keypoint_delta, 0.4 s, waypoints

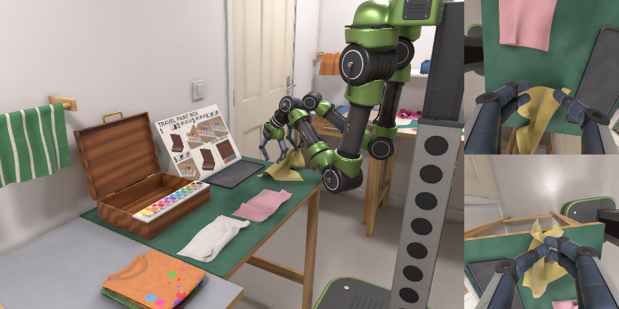R 282 540 1584, 0 100 0, 81 0 -59, 0, tips 0 3 141, 12 12 145, -12 13 145. L 160 524 1389, 0 100 0, -88 0 47, 34, tips 0 27 146, 12 -25 147, -12 -25 147. Base. Camera 640, -1 34 94, 100 2 0

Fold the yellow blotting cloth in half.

R512524504501500499501500499t500520487i500482492m500481492 L509515498504501498496501502t500500500i500500500m500500500 B500500500
